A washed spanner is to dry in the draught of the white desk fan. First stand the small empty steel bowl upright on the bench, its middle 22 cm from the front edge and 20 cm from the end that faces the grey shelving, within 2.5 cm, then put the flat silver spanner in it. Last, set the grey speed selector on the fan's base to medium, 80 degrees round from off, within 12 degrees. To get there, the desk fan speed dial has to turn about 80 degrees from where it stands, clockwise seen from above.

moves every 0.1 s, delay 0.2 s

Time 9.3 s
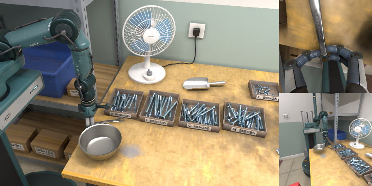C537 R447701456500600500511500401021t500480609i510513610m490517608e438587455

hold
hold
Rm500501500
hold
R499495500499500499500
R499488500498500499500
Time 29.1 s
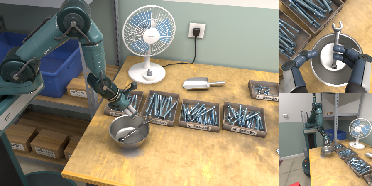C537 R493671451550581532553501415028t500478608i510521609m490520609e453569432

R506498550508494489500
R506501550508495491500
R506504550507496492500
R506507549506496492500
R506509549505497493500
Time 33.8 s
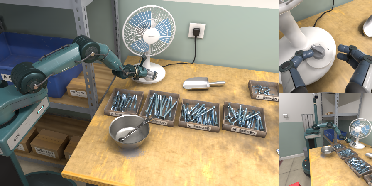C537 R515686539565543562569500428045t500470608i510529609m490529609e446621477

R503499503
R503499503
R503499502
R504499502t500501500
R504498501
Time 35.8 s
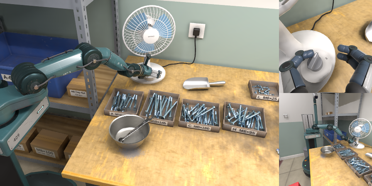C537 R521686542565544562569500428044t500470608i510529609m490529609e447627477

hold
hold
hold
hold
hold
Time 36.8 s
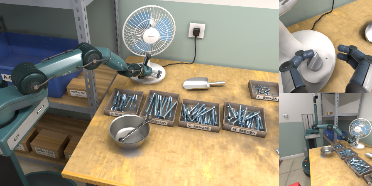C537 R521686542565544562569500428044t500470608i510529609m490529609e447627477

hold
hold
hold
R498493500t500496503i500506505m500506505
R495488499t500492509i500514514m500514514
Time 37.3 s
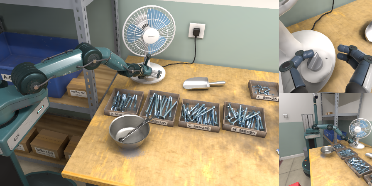C537 R521686542565544562569500428044t500470608i510529609m490529609e447627477

R488488491t500482513i500518513m500517513
R481490481t500476511i500524508m500524508
R475489473t500477506i500517503m500517503
R471487470t500484501
R470486470t500492499i500506500m500506500
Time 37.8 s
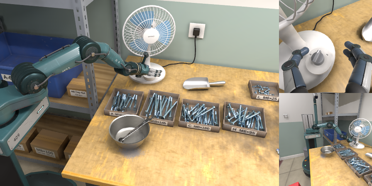C537 R513681535565544562569500428097t500445623i510557623m490557623e446613475

R472487474
R479490480
R486493487t500499500
R492496493
hold
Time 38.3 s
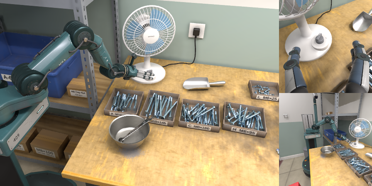C537 R502676524565543562569500428106t500437622i510563623m490563623e442600470

hold
hold
hold
hold
hold
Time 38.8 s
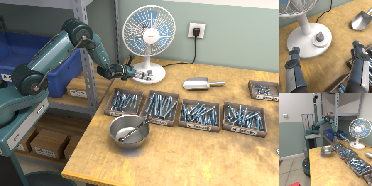C537 R501675523565544562569500428106t500436622i510563623m490563623e442599470

hold
hold
hold
hold
hold
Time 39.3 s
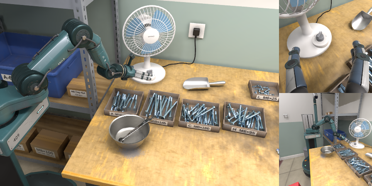C537 R501675523565544562569500428106t500436622i510563623m490563623e442599470

hold
hold
hold
hold
hold
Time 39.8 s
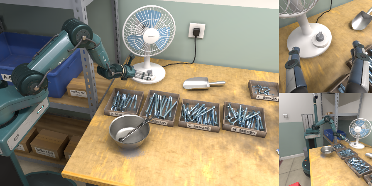C537 R501675523565544562569500428106t500436622i510563623m490563623e442599470

hold
hold
hold
hold
hold
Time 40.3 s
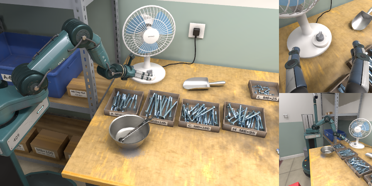C537 R501675523565544562569500428106t500436622i510563623m490563623e442599470

hold
hold
hold
hold
hold
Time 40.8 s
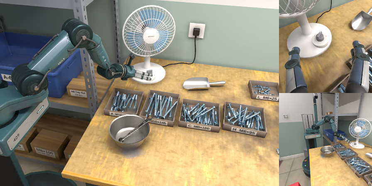C537 R501675523565544562569500428106t500436622i510563623m490563623e442599470

hold
hold
hold
hold
hold
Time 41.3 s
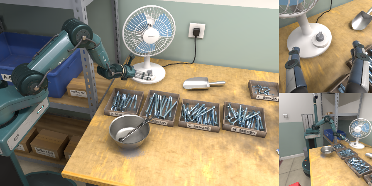C537 R501675523565544562569500428106t500436622i510563623m490563623e442599470

hold
hold
hold
hold
hold
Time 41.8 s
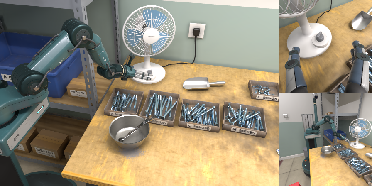C537 R501675523565544562569500428106t500436622i510563623m490563623e442599470

hold
hold
hold
hold
hold
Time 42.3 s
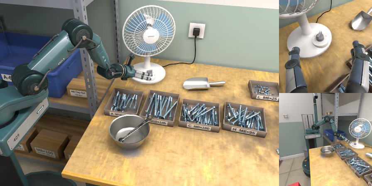C537 R501675523565544562569500428106t500436622i510563623m490563623e442599470

done
